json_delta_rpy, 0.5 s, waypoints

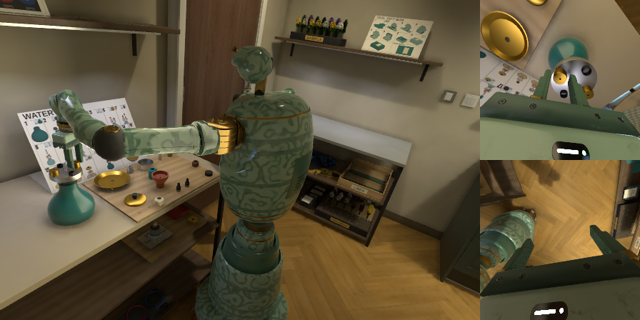R 192 -568 175, 0 0 -100, 0 -100 0, 110. L 523 476 207, 0 0 -100, -38 93 0, 34. Base. Camera -384 918 716, 44 -78 -44, -83 -54 13

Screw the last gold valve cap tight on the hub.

{"right": {"position": {"x": 0.1, "y": -0.2, "z": -0.1}}, "left": {"position": {"x": -0.3, "y": -0.2, "z": 0.5}, "rotation": {"roll": 0.0, "pitch": 0.0, "yaw": 58.1}}, "base": {"forward": 0.2, "left": -0.6, "turn_left": 0.0}}
